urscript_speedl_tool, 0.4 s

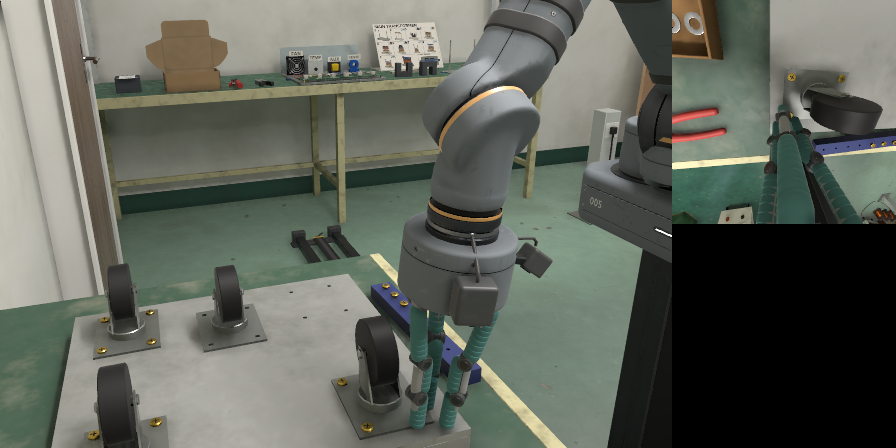R 88 389 489, -9 99 4, -89 -10 44, 19. Base. Camera 1215, -1 36 93, 100 2 0

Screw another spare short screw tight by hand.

speedl(in_tool([-0.015, 0.011, 0.002, 0.00, 0.20, -2.08]), a=5)
rq_move(216)
set_base([0.000, 0.000, 0.000])
